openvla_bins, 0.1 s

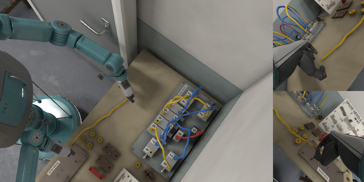R -324 277 1306, 1 26 97, 87 47 -14, 0, tips 18 39 106, 19 55 108, 6 45 63. L -48 16 1414, 2 26 97, -58 -78 22, 35, tips 15 -12 111, 15 -81 112, 6 -43 74. Base. Camera 1406, -1 -26 -97

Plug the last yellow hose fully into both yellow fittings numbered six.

128 128 128 128 128 128 0 128 128 128 128 128 128 128 128 128 124 132 131 128 128 128 92 128 128 128 128 128 128 128 128 128 128 128 128
